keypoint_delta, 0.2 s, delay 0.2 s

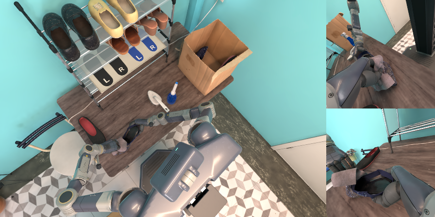R -137 1430 271, -50 58 -65, -80 -1 60, 49, tips 17 15 125, 20 79 126, 4 79 126, -12 78 122, -28 72 110. L -255 1408 143, 7 100 -1, -91 6 -41, 0, tips 23 -70 111, 18 -84 126, 5 -35 119, -12 -61 122, -27 -63 109. Base. Camera 1467, 5 95 30, 100 -5 0

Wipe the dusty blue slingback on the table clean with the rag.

R500500500488498508512499491t503552479i500470492m500484496r501494499l501498500 L518502467462496529463500526t497491493i502516499m500500500r500500500 B500500500
